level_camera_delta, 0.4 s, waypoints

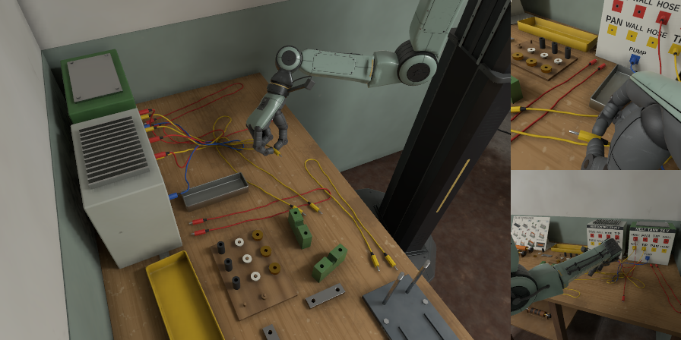R 48 761 757, 24 90 -36, -84 0 -54, 0, tips 23 43 128, 25 67 130, 8 54 75, -14 51 67. Base. Camera 827, 0 74 67, 100 1 0

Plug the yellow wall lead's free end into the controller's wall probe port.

R476473482500533501500t503519490i504482489m500499500r500500500 B500500500
